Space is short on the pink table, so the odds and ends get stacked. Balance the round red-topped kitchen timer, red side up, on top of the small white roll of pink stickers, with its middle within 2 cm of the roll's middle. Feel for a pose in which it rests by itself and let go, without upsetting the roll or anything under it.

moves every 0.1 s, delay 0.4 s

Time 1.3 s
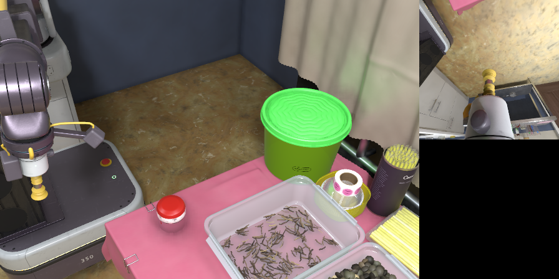C541 R432622356489599491550497414040e428579383

hold
R505502504
R514505509501500499500
R524509516
R531513521502500498500
R537517525502500498500
R539518526502500498500
R540519527502500498500
R540522527502500497500
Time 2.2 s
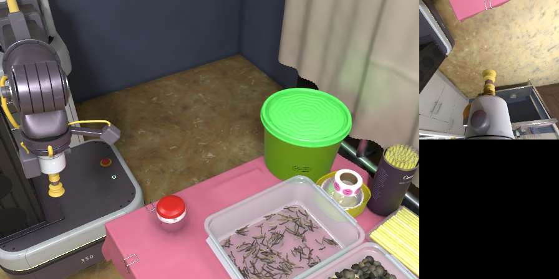C541 R441626362490599492550498414040e435583388

R539524526502500497500
R537526525
R535529524502500498500
R533533523502500497500
R528535519502500497500
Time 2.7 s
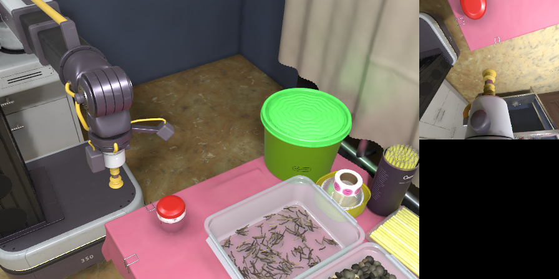C541 R462637376494600495550499413040e451592399

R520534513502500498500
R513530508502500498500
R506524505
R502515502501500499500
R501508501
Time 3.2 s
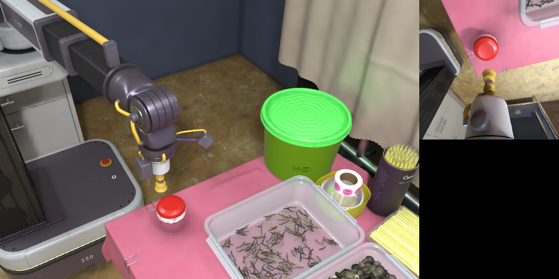C541 R478654387498600499550500413040e463606406

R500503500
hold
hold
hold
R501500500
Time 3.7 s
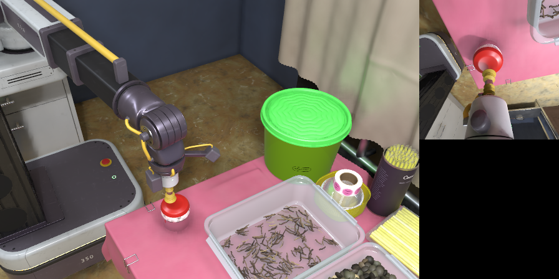C541 R480662388499600500550500413040e464613407

R506499502
R511499505500500499500
R512499506
R510499505
hold
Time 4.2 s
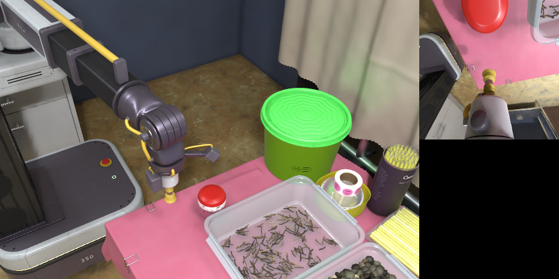C541 R481662388499600500550500413040e465613407

R502500500
hold
hold
hold
R511500505
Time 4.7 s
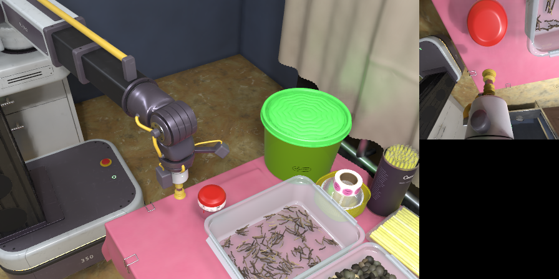C541 R485661390500600500550500413040e468613408

R524500509499500500500
R531500511
R531500510
R526500509
R519500507
R510500504
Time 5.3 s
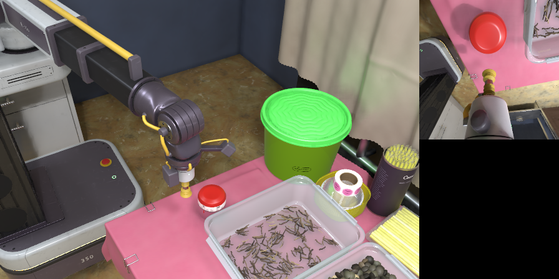C541 R491661392500600499550499413040e475613411

R504500501
hold
R500499500
hold
hold
